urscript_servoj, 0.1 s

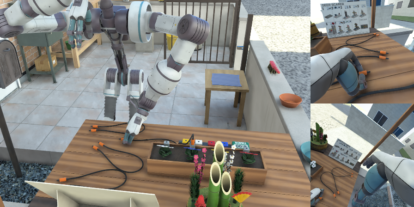R joints 120 21 -63 112 70 -114 81, 597 69 566, 1 0 -100, 100 0 1, 119, tips 21 -14 152, 30 130 154, 6 130 155. L joints -54 139 15 125 159 45 -7, 541 194 -2, 5 -45 -89, -99 -12 0, 1, tips 25 -41 132, 27 -69 134, 9 -54 88. Torso joints 498. Camera 1709 598 926, -85 -17 -50, -19 98 -2
servoj([2.0929, 0.3604, -1.0963, 1.9554, 1.2222, -1.9857, 1.4078]) # right
rq_move(0) # right
set_thumb([0.021, -0.014, 0.152]) # right
set_index([0.030, 0.130, 0.154]) # right
set_middle([0.006, 0.130, 0.155]) # right
servoj([-0.9350, 2.4299, 0.2551, 2.1866, 2.7762, 0.7868, -0.1237]) # left
rq_move(254) # left
set_thumb([0.025, -0.041, 0.132]) # left
set_index([0.027, -0.069, 0.134]) # left
set_middle([0.009, -0.054, 0.088]) # left
set_torso([0.498])

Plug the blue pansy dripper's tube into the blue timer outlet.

servoj([2.0932, 0.3595, -1.0969, 1.9540, 1.2217, -1.9855, 1.4072]) # right
servoj([-0.9371, 2.4193, 0.2571, 2.1820, 2.7549, 0.7780, -0.1208]) # left
rq_move(255) # left
set_thumb([0.025, -0.052, 0.128]) # left
set_index([0.029, -0.058, 0.129]) # left
set_middle([0.009, -0.054, 0.084]) # left
